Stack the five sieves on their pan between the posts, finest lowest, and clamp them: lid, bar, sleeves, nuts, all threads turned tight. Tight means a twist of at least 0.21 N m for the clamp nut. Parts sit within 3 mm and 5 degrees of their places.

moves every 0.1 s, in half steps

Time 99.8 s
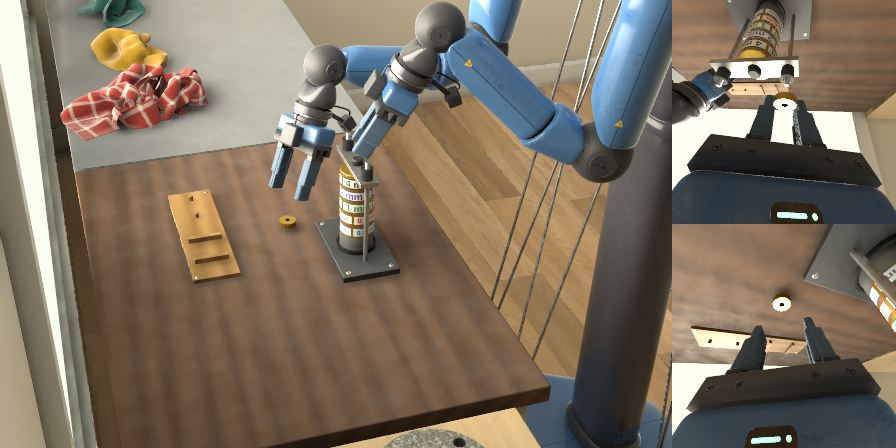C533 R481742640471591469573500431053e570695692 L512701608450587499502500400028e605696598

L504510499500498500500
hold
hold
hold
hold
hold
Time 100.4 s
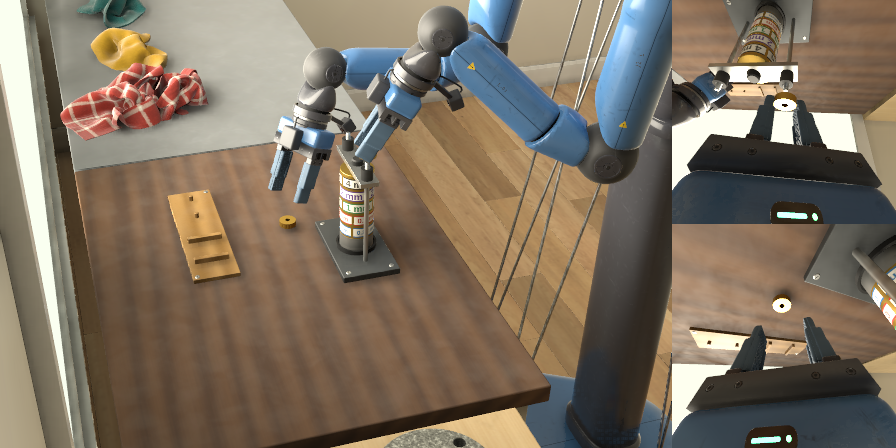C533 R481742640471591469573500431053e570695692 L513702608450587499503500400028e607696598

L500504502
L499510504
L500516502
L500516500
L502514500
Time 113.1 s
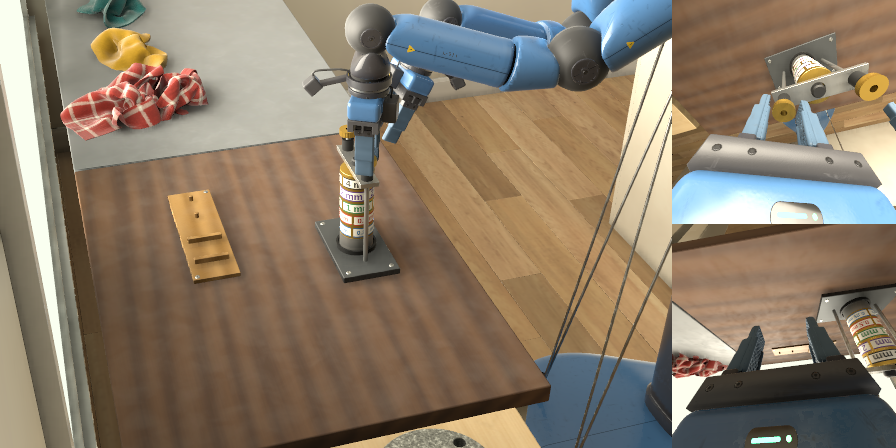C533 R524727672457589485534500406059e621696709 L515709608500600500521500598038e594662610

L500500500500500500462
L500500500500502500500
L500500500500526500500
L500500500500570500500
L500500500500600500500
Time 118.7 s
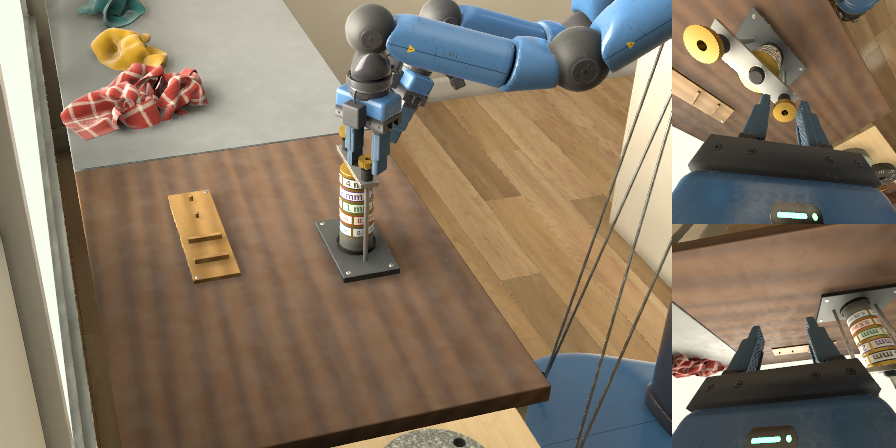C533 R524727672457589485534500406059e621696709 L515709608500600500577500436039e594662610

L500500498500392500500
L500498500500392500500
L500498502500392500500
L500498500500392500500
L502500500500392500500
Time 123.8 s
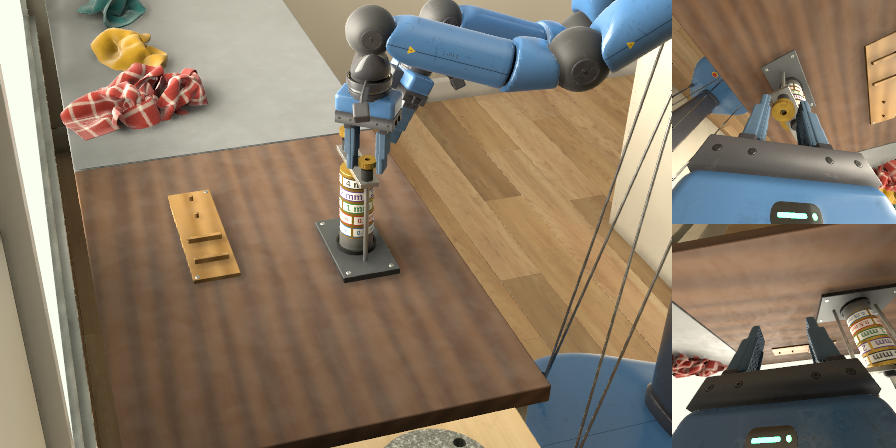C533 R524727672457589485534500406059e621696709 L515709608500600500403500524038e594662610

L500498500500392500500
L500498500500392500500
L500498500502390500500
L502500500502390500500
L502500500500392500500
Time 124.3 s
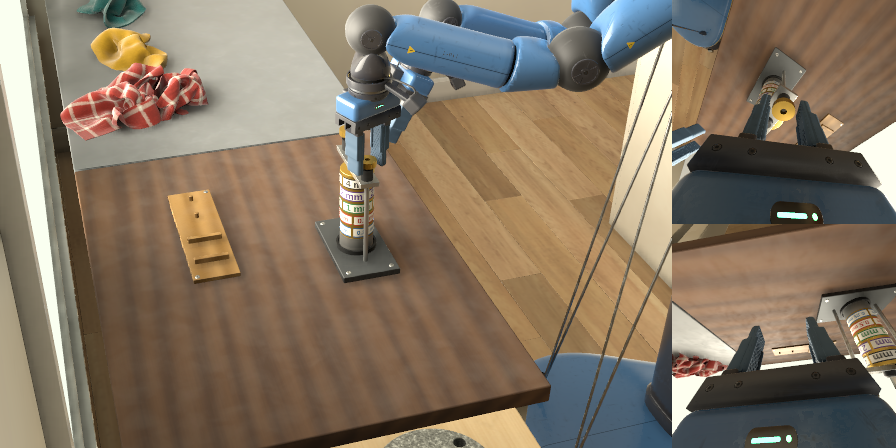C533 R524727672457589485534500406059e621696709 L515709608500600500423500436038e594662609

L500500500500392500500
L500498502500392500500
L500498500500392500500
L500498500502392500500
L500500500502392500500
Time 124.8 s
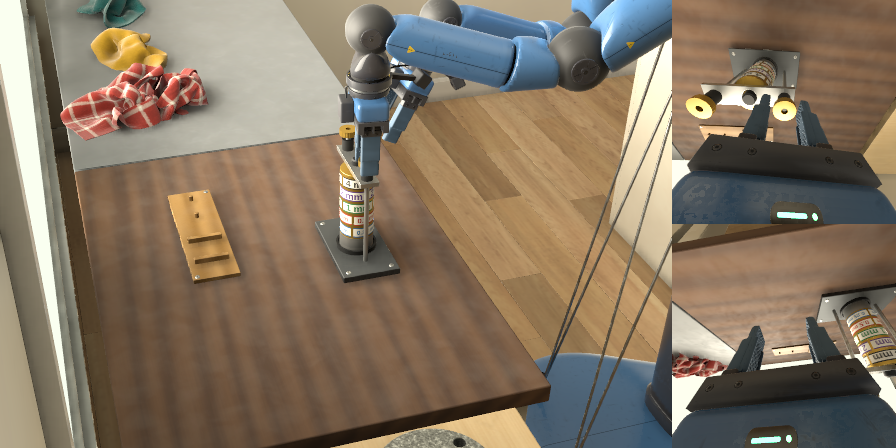C533 R524727672457589485534500406059e621696709 L515709608500600500525500403038e594662610

L502500500500392500500
L502498500500392500500
L500498500500390500500
L500500500500390500500
L500500502500392500500
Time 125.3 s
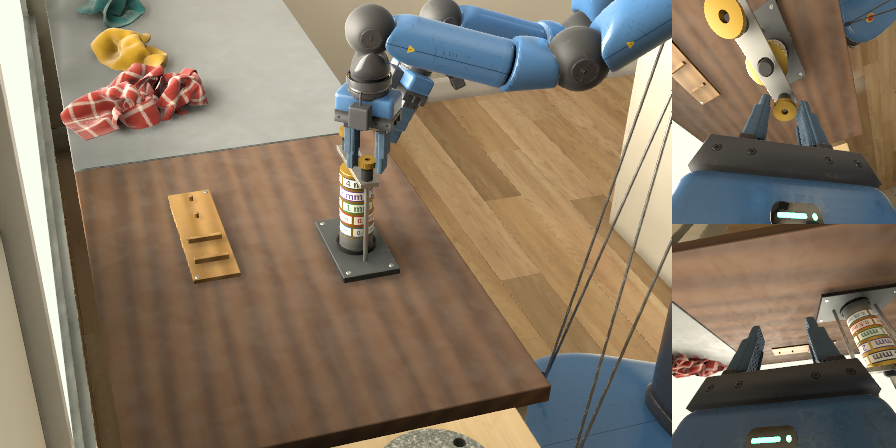C533 R524727672457589485534500406059e621696709 L515709608500600500596500472038e594662610

L500500500502392500500
L500498500502392500500
L502498500500392500500
L502498500500392500500
L500500500500390500500
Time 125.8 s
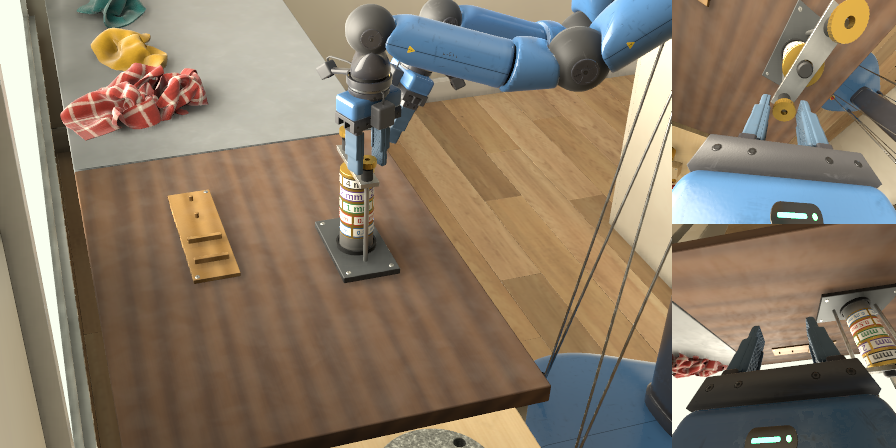C533 R524727672457589485534500406059e621696709 L515709608500600500573500568038e594662610

L500500500500390500500
L500498500500398500462
L500498500500436500500
L500500500500482500500
L502500500500540500500
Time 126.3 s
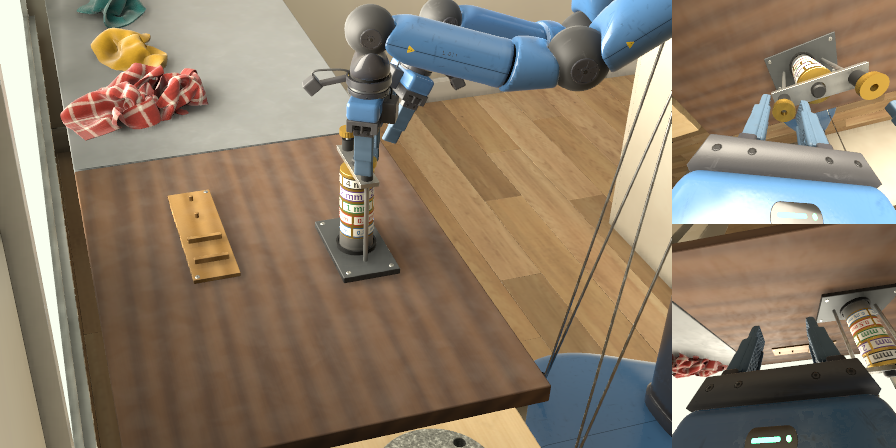C533 R524727672457589485534500406059e621696709 L515709608500600500527500596031e594662610

L502500500500588500500
L500498500500606500500
L500498500500608500500
L500498500500610500500
L500500500500610500500
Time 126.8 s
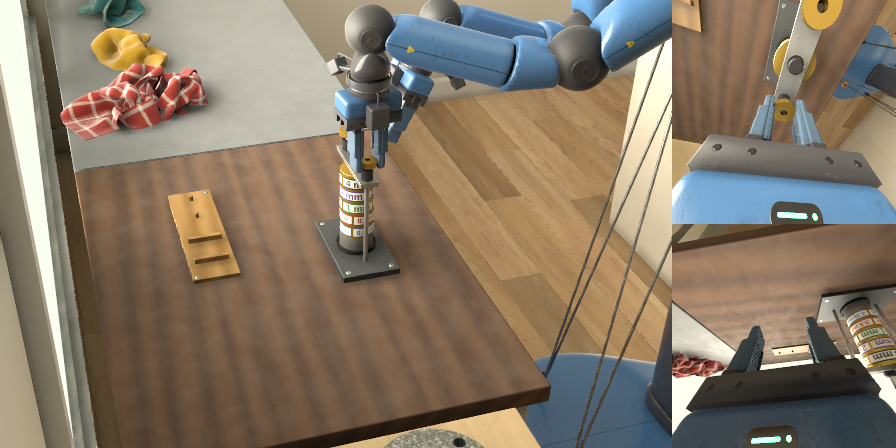C533 R524727672457589485534500406059e621696709 L515709609500600500596500528028e594662610

L500500498500608500500
L500500498500608500500
L500500498500610502500
L498500498500610502500
L498498498500610502500
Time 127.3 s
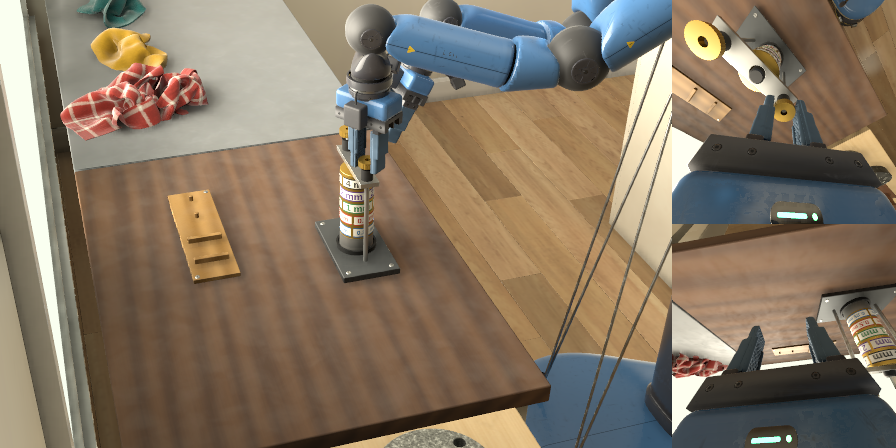C533 R524727672457589485534500406059e621696709 L515709608500600500573500432028e594662610

L498498498500610502500
L498498500500608502500
L498498500500608502500
L498498500500610502500
L498498500500610502500
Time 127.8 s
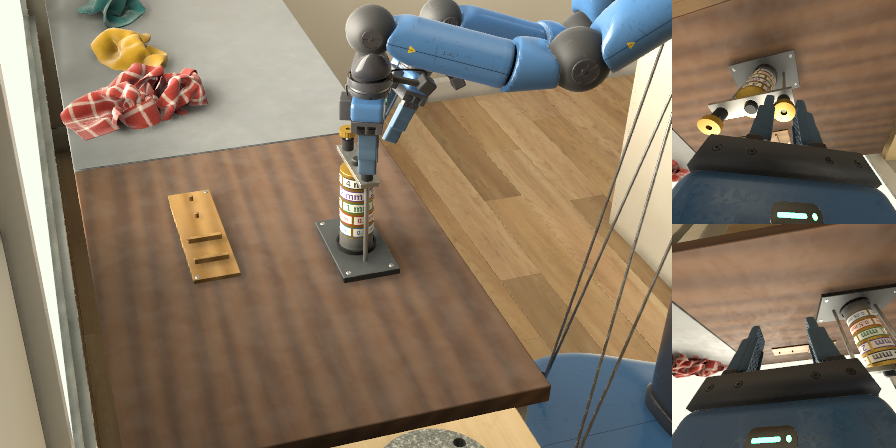C533 R524727672457589485534500406059e621696709 L515709608500600500478500402028e594662610

L496498501500610500500
L498500500500610500500
L498500500500610502500
L498500502500610500500
L498500502500608500500
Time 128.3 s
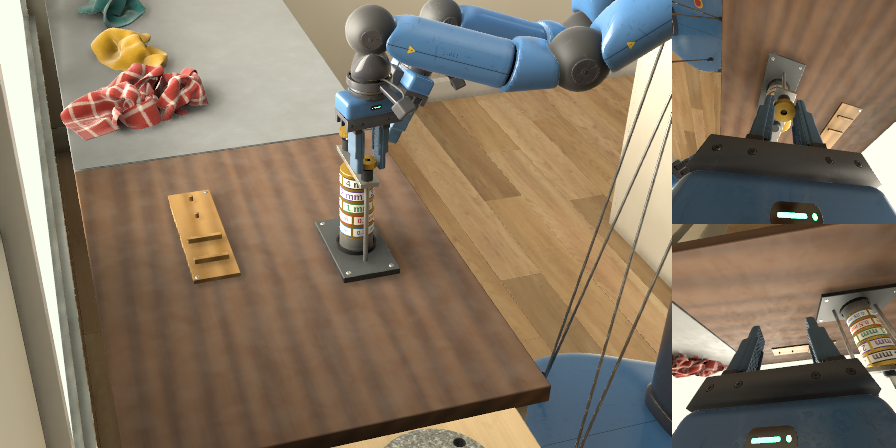C533 R524727672457589485534500406059e621696709 L515709608500600500405500469028e594662610

L498500502500610500500
L498500502500610500500
L498498502500610500500
L500498502500610500500
L500498502500610500500
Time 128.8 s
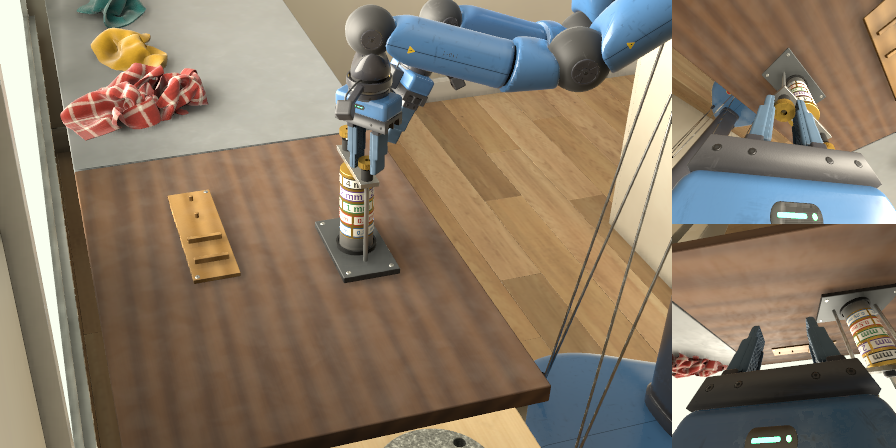C533 R524727672457589485534500406059e621696709 L515709608500600500426500567028e594662610

L500498502500608500500
L500498502500600500500
L500498502500564500500
hold
hold
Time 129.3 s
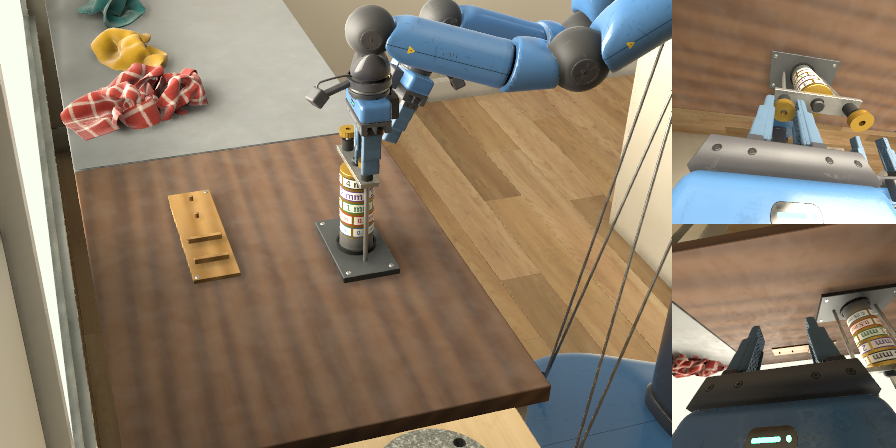C533 R524727672457589485534500406059e621696709 L515709608500600500476500597028e594662610

hold
L500498502500498500510
L500498502500488500500
L500498502500450500500
L500498502500412500500
L502500500500396500500
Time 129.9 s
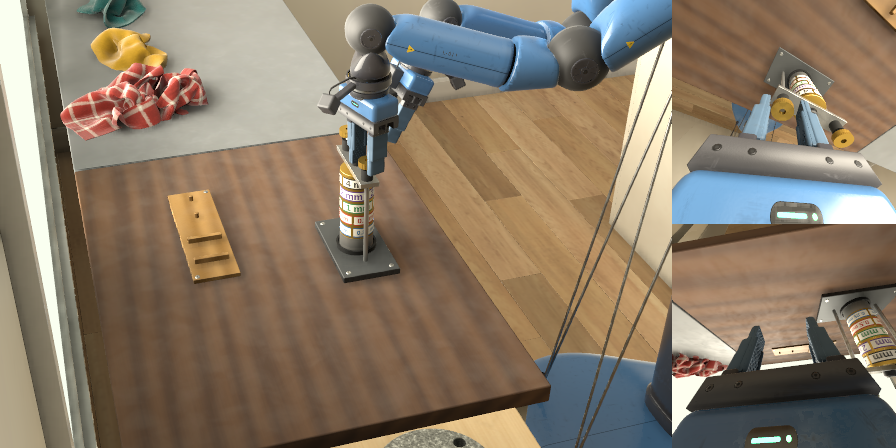C533 R524727672457589485534500406059e621696709 L515709609500600500435500576038e594662610

L502500498500392500500
L502500498500392500500
L500500500502392500500
L500500500502392500500
L500498500500392500500
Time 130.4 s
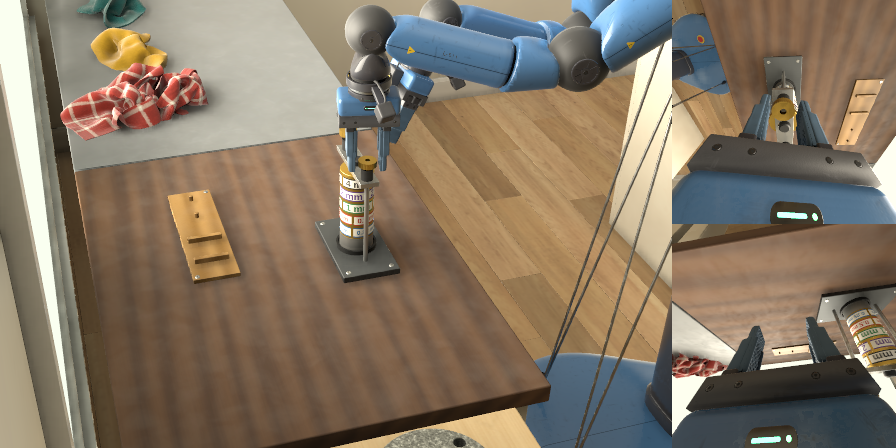C533 R524727672457589485534500406059e621696709 L515709608500600500401500483038e594662609

L500498500500390500500
L500500502500390500500
L502500500500392500500
L502500500500392500500
L500498500502392500500
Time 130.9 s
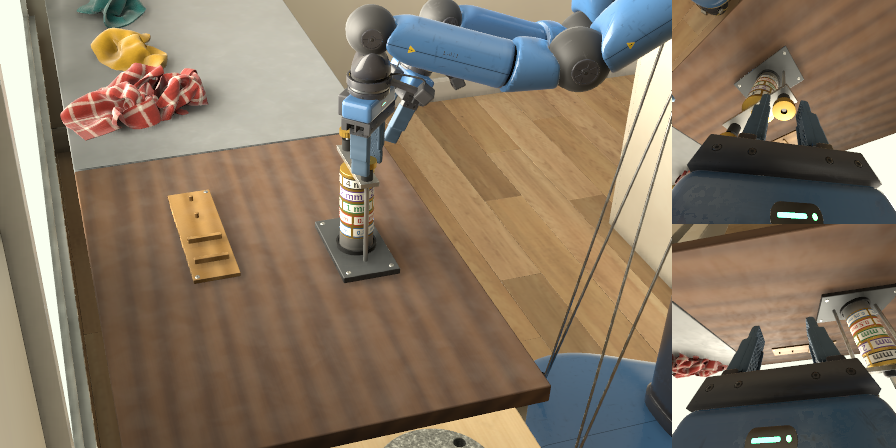C533 R524727672457589485534500406059e621696709 L515709608500600500464500407038e594663610

L500498500502392500500
L500498500500392500500
L500500500500392500500
L500500500500392500500
L502500500500390500500
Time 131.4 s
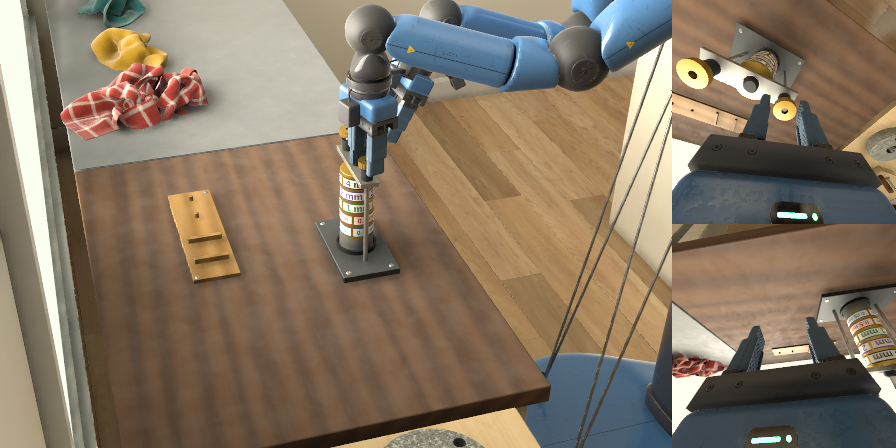C533 R524727672457589485534500406059e621696709 L515709608500600500562500421038e594662610

L502498500502390500500
L500498500502392500500
L500498500500392500500
L500500502500392500500
L500500502500392500500
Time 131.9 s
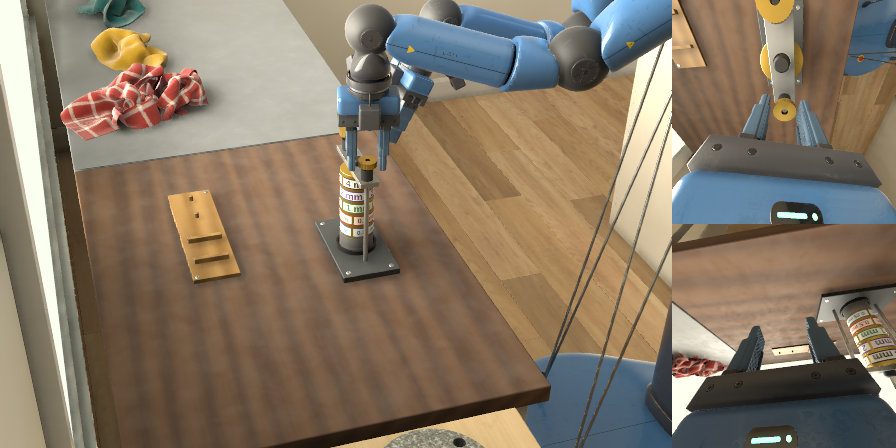C533 R524727672457589485534500406059e621696709 L515709608500600500599500513038e594662610

L500500500500392500500
L500498500500392500500
L502498500500390500500
L502498500500392500500
L500500500500400500462
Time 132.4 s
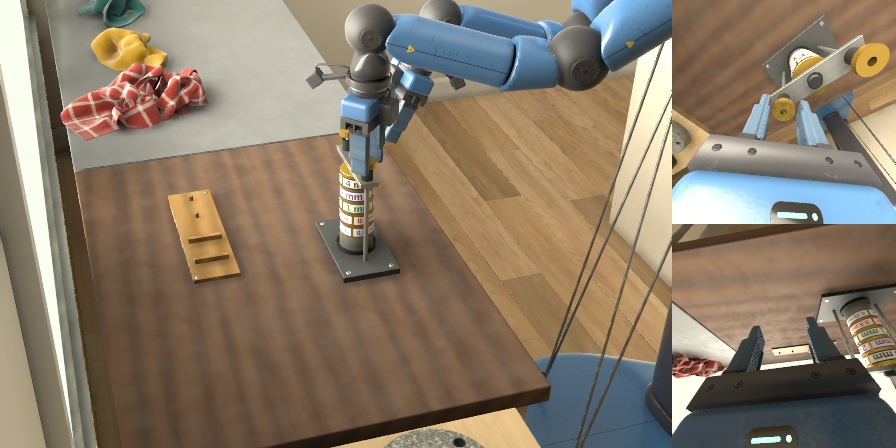C533 R524727672457589485534500406059e621696709 L515709608500600500540500591038e594662610

L500500500500434500500
L500500500500482500500
L500500500500540500500
L500498500500586500500
L502498500500606500500
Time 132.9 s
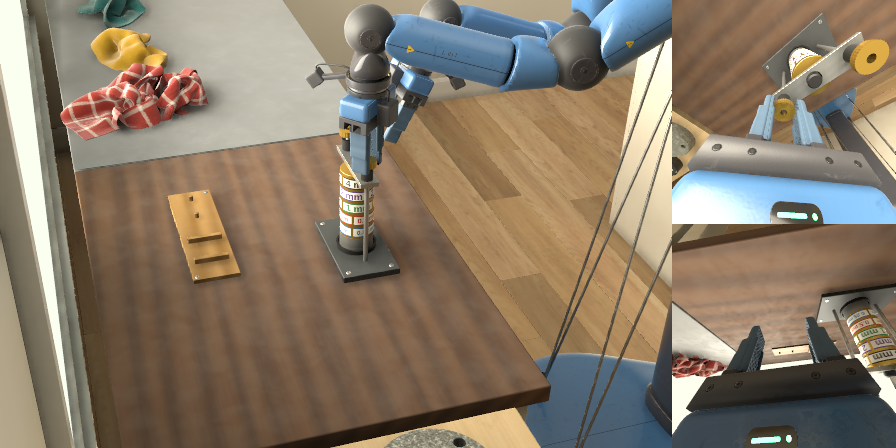C533 R524727672457589485534500406059e621696709 L515709608500600500561500579028e594662610

L500498500500610500500
L500498500500608500500
L500498500500610500500
L500498498500610500500
L500498498500610500500
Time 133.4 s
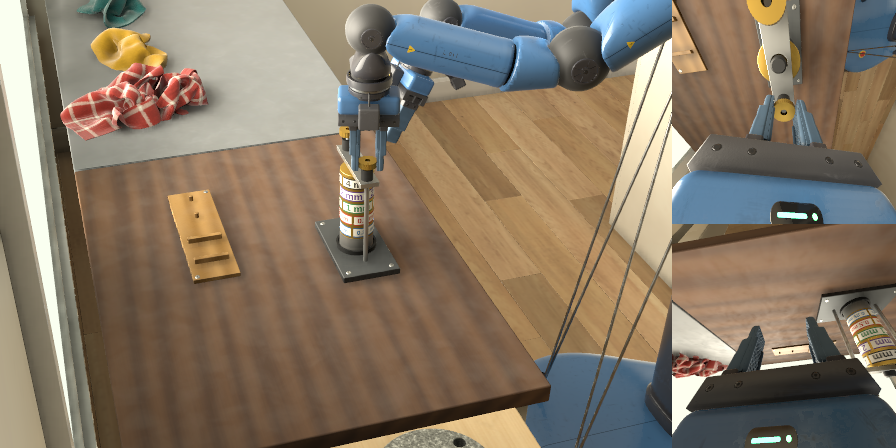C533 R524727672457589485534500406059e621696709 L515709609500600500599500487028e594662610

L498498498500608500500
L498498498500608500500
L498498498500610500500
L498498498500610500500
L498498498500610500500
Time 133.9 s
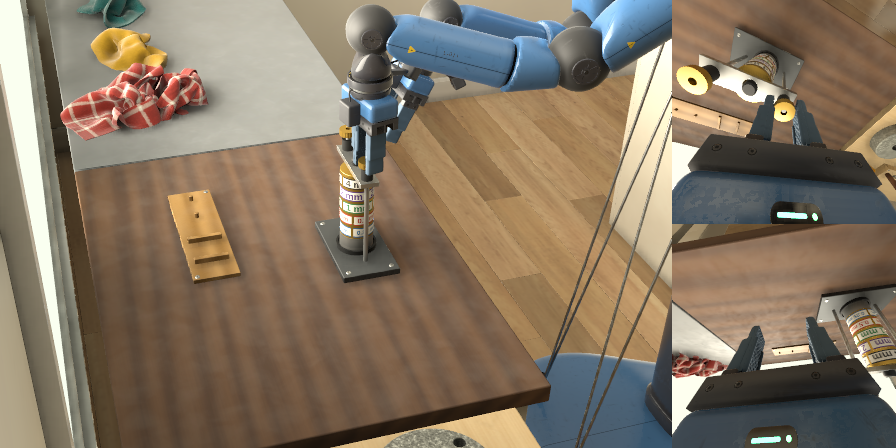C533 R524727672457589485534500406059e621696709 L515709608500600500540500408028e594662610

L496498501500610500500
L496498501500610502500
L496498501500608502500
L496498501500610502500
L496498501500610500500
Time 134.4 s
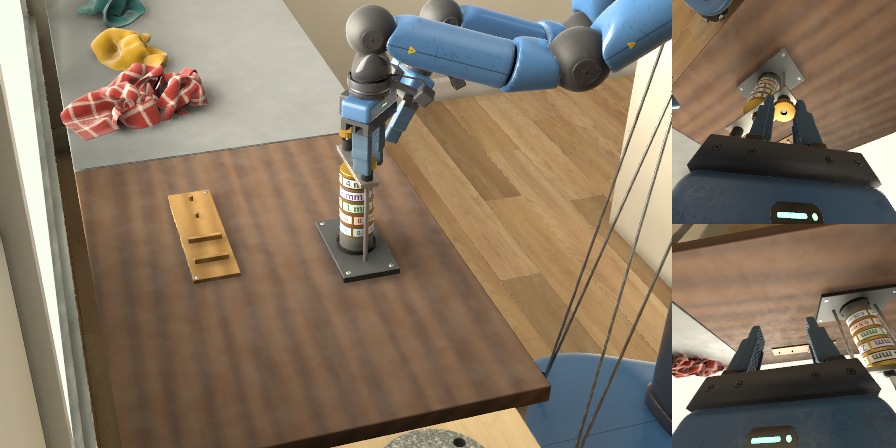C533 R524727672457589485534500406059e621696709 L515709608500600500440500420028e594662610

L496498502500610500500
L496498502500608502500
L496498502500610502500
L498498502500610500500
L498498502500610500500
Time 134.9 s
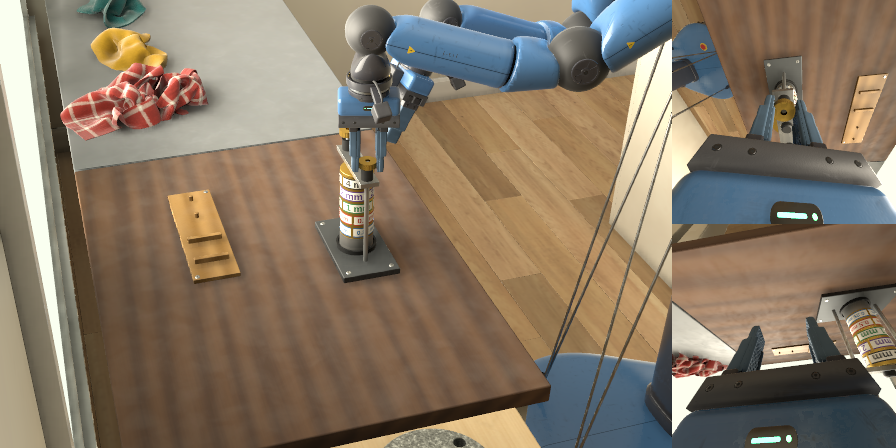C533 R524727672457589485534500406059e621696709 L515709608500600500401500511028e594662610

L499498504500610500500
L499498504500610500500
L501498504500610500500
L500498502500610500500
L500498502500602500500
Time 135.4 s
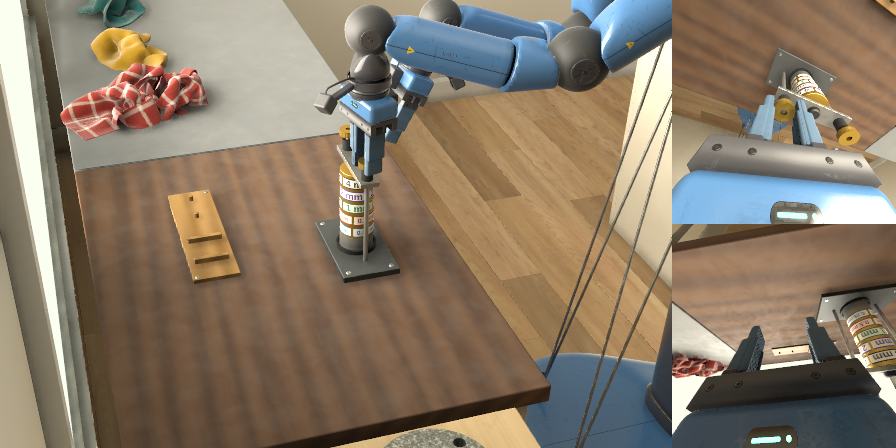C533 R524727672457589485534500406059e621696709 L515709608500600500458500591028e594662610

L500498502500562500500
L500498502500522500500
hold
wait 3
L500498502500500500510
hold
